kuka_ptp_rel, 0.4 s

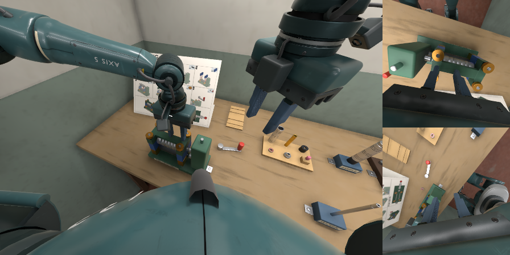R joints 152 35 -116 123 -42 79 134, 293 -117 302, 1 0 -100, -89 -45 -1, 37. L joints 115 27 -111 115 -73 73 64, 369 71 142, -1 0 -100, 31 95 0, 36. Torso joints 407. Base. Head 4 48. Camera 107 6 473, 67 5 -74, 7 -100 0

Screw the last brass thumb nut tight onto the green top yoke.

R: PTP_REL {A1 0.16, A2 0.06, A3 0.08, A4 0.16, A5 0.08, A6 0.00, A7 0.12}
L: PTP_REL {A1 -1.42, A2 -1.57, A3 0.30, A4 -6.14, A5 0.45, A6 1.14, A7 -4.21}
L: GRIP(35.1)
SET_base({forward -0.3, left 0.1, turn_left 0.03})
